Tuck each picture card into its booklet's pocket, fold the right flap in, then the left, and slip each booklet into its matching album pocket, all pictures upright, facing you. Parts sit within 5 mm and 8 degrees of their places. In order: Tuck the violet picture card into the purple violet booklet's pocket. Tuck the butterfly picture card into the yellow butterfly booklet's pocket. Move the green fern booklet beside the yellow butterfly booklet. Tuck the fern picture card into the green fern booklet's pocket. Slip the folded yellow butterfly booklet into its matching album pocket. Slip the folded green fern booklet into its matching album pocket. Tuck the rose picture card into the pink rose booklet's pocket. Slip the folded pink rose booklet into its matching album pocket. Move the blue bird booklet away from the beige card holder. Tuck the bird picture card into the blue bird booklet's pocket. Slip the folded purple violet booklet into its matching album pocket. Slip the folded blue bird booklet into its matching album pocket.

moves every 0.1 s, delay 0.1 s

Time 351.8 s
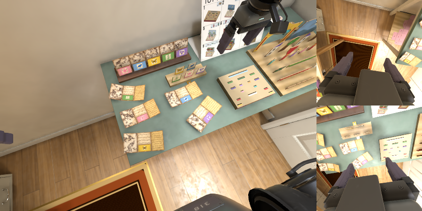C568 R558590342500600500593500536094e602509282 L378596261500600500593500536094e380510188 E478569

hold
R500499500 L500499500
R500495500e500495500 L500495500e500495500
R500489500e500489500 L500489500e500489500
R500484501e500484500 L500484501e500484500
R500481500e500481500 L500481500e500481500
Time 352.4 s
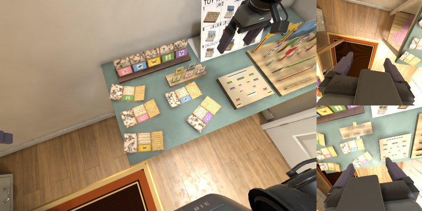C568 R558590342500600500593500536094e602508282 L378595261500600500593500536094e380508187 E478569

R500477500e499478499 L500477500e501478500
R500474500e499477499 L500474500e502477499
R500477500e499479500 L500477500e501479500
R500480500e500480500 L500480500e500480500
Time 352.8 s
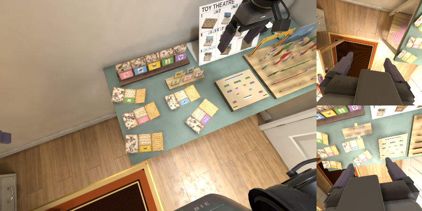C568 R558588342500600500593500536094e602507281 L378594261500600500593500536094e381508187 E478569

R500481500e500480500 L500481500e500480500
R500480500e500480500 L500480500e500480500
R500481500e500480500 L500481500e499481500
R500480500e500480500 L500480500e500480500
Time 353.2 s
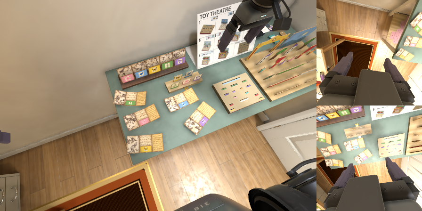C568 R558588342500600500593500536094e602507281 L378594261500600500593500536094e381508187 E478569

R500480500e500480500 L500481500e500480500
R500480500e500480500 L500480500e500480500
R500481500e500480500 L500480500e500480500
R500480500e500480500 L500480500e500480500
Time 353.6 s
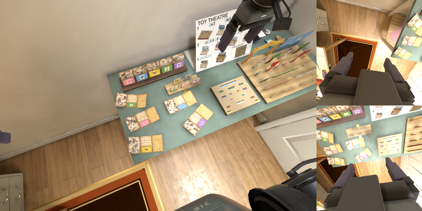C568 R558588342500600500593500536094e602508281 L378594261500600500593500536094e381509187 E478569

R500481500e501481500 L500481500e499481500
R500481500e501481500 L500481500e500480500
R500481500e500480500 L500481500e500480500
R500479500e500479500 L500479500e500480500
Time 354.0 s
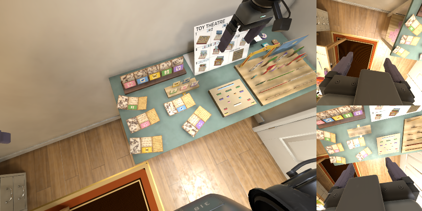C568 R558588342500600500593500536094e602507281 L378594261500600500593500536094e381508187 E478569

R500479500e500479500 L500479500e500480500
R500481500e500480500 L500481500e500480500
R500481500e500480500 L500481500e500480500
R500480500e500480500 L500480500e500480500
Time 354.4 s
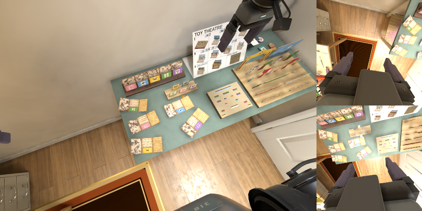C568 R558588342500600500593500536094e602508281 L378594261500600500593500536094e381509187 E478569

R500482500e501481501 L500482500e499481500
R500488500e502484502 L500487500e498484501
R500493500e501490502 L500493500e498490500
hold
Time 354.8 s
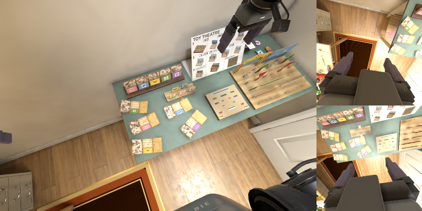C568 R558590342500600500593500536094e602508282 L378596261500600500593500536094e380509188 E478569

hold
hold
hold
hold
B501499500
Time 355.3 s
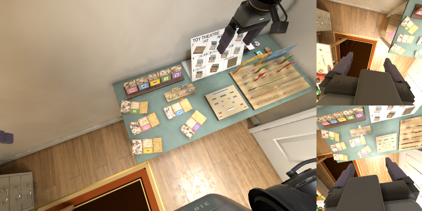C568 R558590342500600500593500536094e602509282 L378596261500600500593500536094e380510188 E478569

B506492500
B515480500
B523469499
L501500501 B530460499
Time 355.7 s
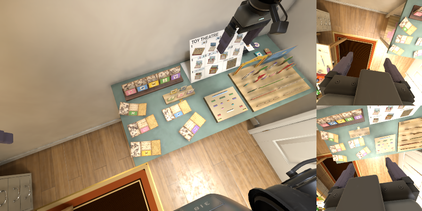C568 R558590342500600500593500536094e601509280 L378596261500600500593500536094e379510186 E478569

B534455499
B535454500
B532457500
B528463499
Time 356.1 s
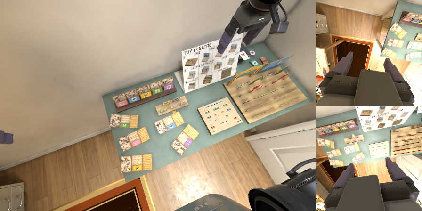C568 R558590342500600500593500536094e601509279 L378596261500600500593500536094e378510185 E478569

B521471499
B513482500
hold
hold
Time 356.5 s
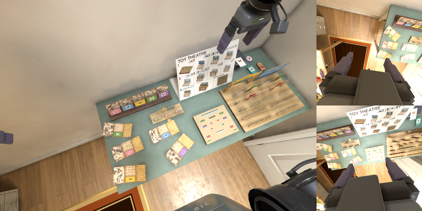C568 R558590342500600500593500536094e602509281 L378596261500600500593500536094e380510187 E478569

hold
hold
hold
hold
E512500
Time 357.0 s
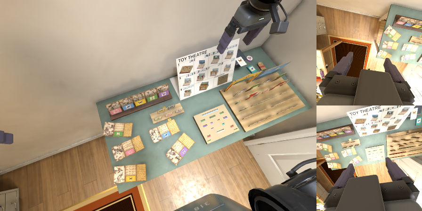C568 R558590342500600500593500536094e602509282 L378596261500600500593500536094e380510187 E478569

E537500
E565500
E579500
E571500
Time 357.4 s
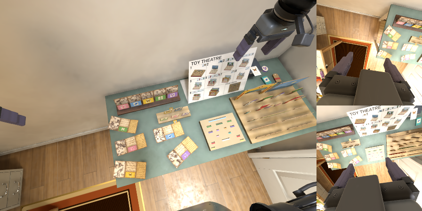C568 R575590329500600500598500519094e608509262 L383596280500600500598500519094e373510208 E488569

hold
hold
hold
hold
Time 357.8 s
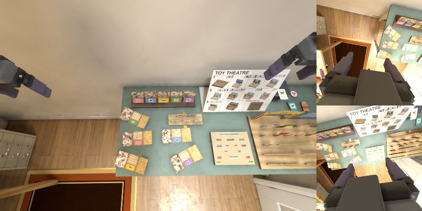C568 R592590311500600500600500499094e611509239 L394596301500600500600500499094e369510232 E500569

hold
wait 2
R500510489501498505466 L506512495505500496500
R501521476502495511500e528517471 L514525490510501493500
R501529467503493514500e537528462 L519533485513502491500
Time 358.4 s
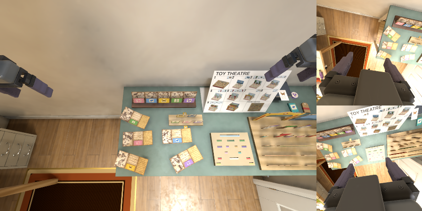C568 R592593307495600501600505501094e617513233 L396599300504600505600496499094e363516227 E500569

R499528467504493515500 L519531487514501490500
R498524474502495512500 L516524490511501492500
R499516484501496508500 L511516494508501495500
R500511488502497506500 L507512496506500496500
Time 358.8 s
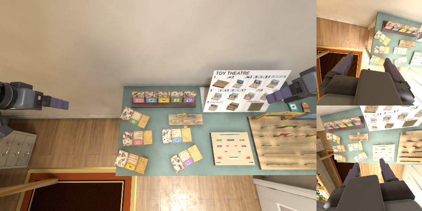C568 R592604296477597504597523510060e629526221 L403611295516596521599485496094e352534219 E500569

R500512487502498505500 L506512494505500496500
R500512488501498505500 L509512496505501497500e495522491
R500512489501498505500 L509512496505501497500e504480484
R498514489502498505500e509530487 L506513494505500497500e506471481
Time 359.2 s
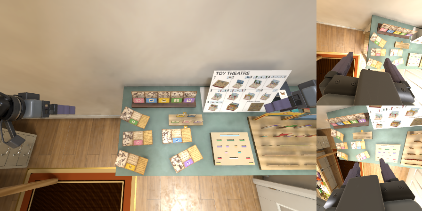C568 R592609291468595506594531515060e635538215 L407616293522593529598479493094e347549214 E500569

R496516490503498504500e506522485 L507515495505500496500e504483486
R496516491503498504500e502507483 L509516496505500495500e503487489
R497517491503499504500 L509515496505500496500e503488492
R497518490504499504500 L510515496506500496500
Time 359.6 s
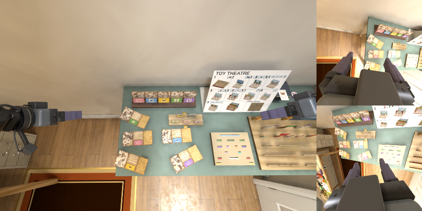C568 R590615286461592509591537519060e637547209 L410622291527589536596474491094e349540208 E500569

R493527491507500503500 L516524496507500495500
R488540492511501503500 L524535497509500494500
R483547497514504501500 L529542500508499495500
R480547504516506498500 L530543504506498496500
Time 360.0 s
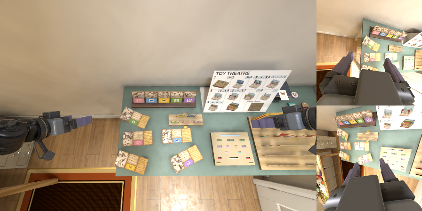C568 R586630282457588521589538524060e636542200 L419636290534582547594468488094e347548210 E500569

R479545509517508495500 L531542510503497498500
R479545510517509494500 L532542513500496500500
R479544511516509494500 L532541516498496501500
R479544511516509494500 L531540516498496502500
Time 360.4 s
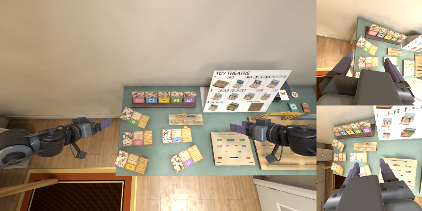C568 R576650286467582546594526521060e638553205 L433654294534579551594466491094e349582219 E500569

R479544512517509494500 L531537516498496502500
R479544511516509494500 L529536514498497502500
R479545510516509494500 L523529512498497502500
R479546510516509494500 L517521509
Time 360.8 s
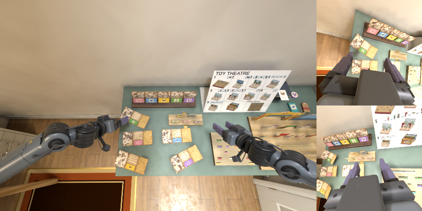C568 R568667291479572566598515515060e638573212 L444669300529581550595468496094e358603226 E500569

R480546509515509494500 L509511505
R480545509515508494500
R483538507513507495500 L500500500
R487528505510506496500
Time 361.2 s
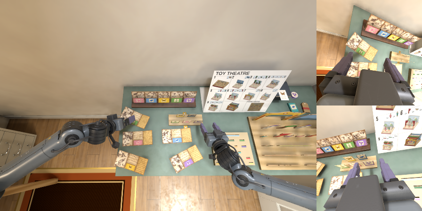C568 R560686296493557582600505505060e626608215 L449675303528582550595469498094e363611228 E500569

R494516504506504497500
R497507501
hold
hold
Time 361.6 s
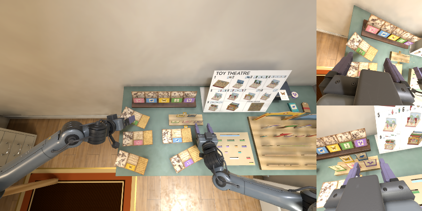C568 R556694297500548588600500500060e616621214 L449675303528582550595469499094e363611228 E500569

hold
hold
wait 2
R500506509
R500512518
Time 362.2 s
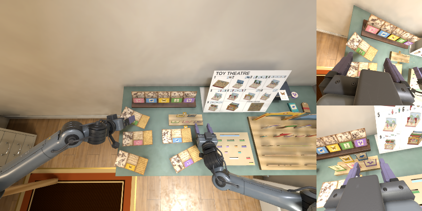C568 R556695299500549587600500500060e615622215 L449675303528582550595469499094e363610228 E500569

R499511520
R499509516
R500508513
R500507512
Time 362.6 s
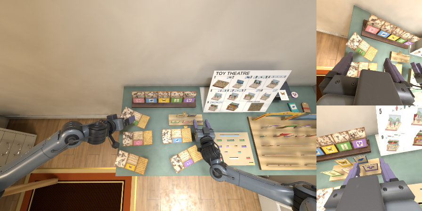C568 R556699305500548588600500500060e613624217 L449675303528582550595469499094e363610228 E500569

R500504507
hold
hold
R500500499500500500487
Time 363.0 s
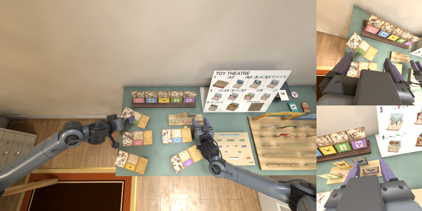C568 R556700308500548588600500500060e612625219 L449675303528582550595469498094e363611228 E500569

hold
R500500500
hold
hold
hold
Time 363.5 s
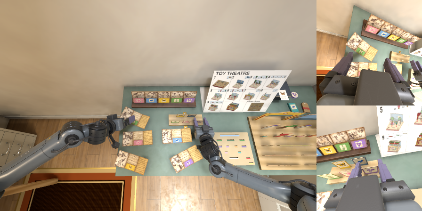C568 R556700308500548588600500500049e612625219 L449675303528582550595469498094e363610228 E500569

R500498500
R500490499
R499481497499499500500
R494483490494495502500e518481502
R488490482489492504500e523474503
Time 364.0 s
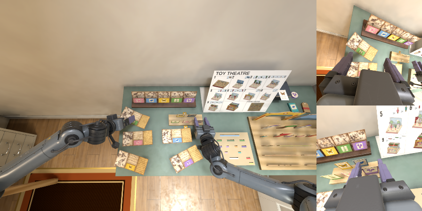C568 R556696307500549587600500500049e614623218 L449675303528582550595469498094e363610228 E500569

R486494478486490504500
R484497476485489504500
R484498475485490503500
R483498474484490501500
